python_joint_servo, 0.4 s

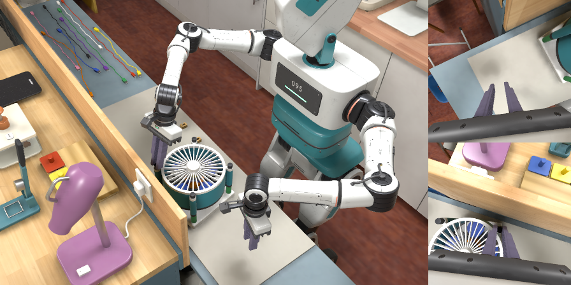R joints 105 26 -102 77 -85 76 -140, 605 -134 185, 26 5 -96, 17 -98 0, 14. L joints 100 43 -103 89 -83 84 -150, 509 240 117, 0 0 -100, -27 -96 0, 27. Torso joints 342. Base. Camera 1011 739 1272, -41 -56 -72, -81 58 1
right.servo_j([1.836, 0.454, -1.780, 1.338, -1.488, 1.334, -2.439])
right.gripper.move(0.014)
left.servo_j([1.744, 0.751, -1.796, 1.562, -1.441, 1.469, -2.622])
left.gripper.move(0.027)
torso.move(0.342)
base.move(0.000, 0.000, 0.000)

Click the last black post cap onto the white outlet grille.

right.servo_j([1.841, 0.447, -1.773, 1.323, -1.474, 1.355, -2.452])
right.gripper.move(0.000)
left.servo_j([1.746, 0.752, -1.795, 1.564, -1.440, 1.470, -2.621])
